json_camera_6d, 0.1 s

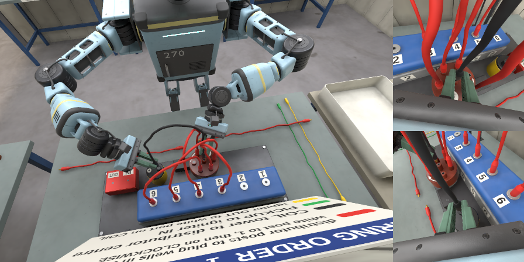R -156 116 664, 76 41 50, -11 84 -53, 14. L 30 78 673, -24 95 20, -93 -28 23, 14. Base. Camera 765, -4 -54 -84
{"right": {"position": [-0.156, 0.116, 0.664], "rotation": [0.636, -0.353, -0.687, -0.109, 0.839, -0.532], "gripper": 0.014}, "left": {"position": [0.030, 0.078, 0.673], "rotation": [-0.276, 0.131, -0.952, -0.932, -0.279, 0.232], "gripper": 0.014}, "base": [0.000, 0.000, 0.000]}

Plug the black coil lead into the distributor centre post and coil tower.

{"right": {"position": [-0.156, 0.117, 0.665], "rotation": [0.636, -0.353, -0.687, -0.109, 0.839, -0.532], "gripper": 0.000}, "left": {"position": [0.030, 0.079, 0.674], "rotation": [-0.276, 0.130, -0.952, -0.932, -0.278, 0.232], "gripper": 0.000}, "base": [0.000, 0.000, 0.000]}
